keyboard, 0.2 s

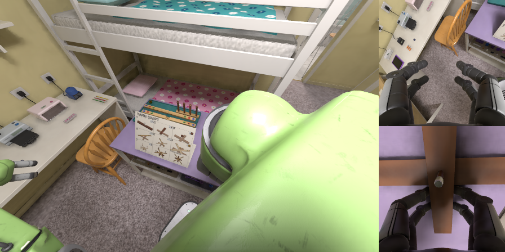R 387 836 557, -3 100 -1, 98 3 -18, 37, tips 18 -27 146, 18 27 145, -18 27 146, -18 -27 147. L -562 410 138, -44 82 37, 90 38 23, 56, tips 18 36 146, 18 -36 146, -18 -36 146, -18 36 146. Base. Head -50 52. Camera 859, 0 79 61, 100 0 0

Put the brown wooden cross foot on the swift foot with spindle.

R> f4 x15
